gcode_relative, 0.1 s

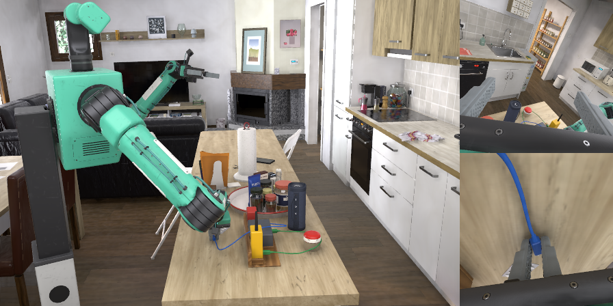R 451 -118 15, 11 40 -91, -97 26 0, 14. L 614 240 606, 41 -91 -7, -89 -41 19, 110. Base. Camera -142 -1482 767, 43 86 -27, 89 -45 -3

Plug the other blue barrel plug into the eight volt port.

T1 G91 G1 X0.8 Y-1.0 Z6.0 A0.0 B0.0 C0.0 S0.0
